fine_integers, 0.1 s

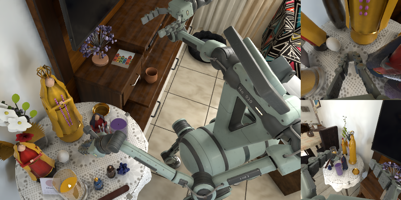R 369 -351 456, 95 13 -29, 6 -97 -24, 116. L 719 -183 58, 47 -44 -76, -69 -73 0, 14. Camera 687 238 947, -31 -50 -81, -90 42 8
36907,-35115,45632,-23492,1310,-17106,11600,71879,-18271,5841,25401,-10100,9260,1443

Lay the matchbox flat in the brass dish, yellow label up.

37068,-35115,45582,-23564,1340,-16987,11600,71838,-18120,6395,25302,-10217,9373,1173
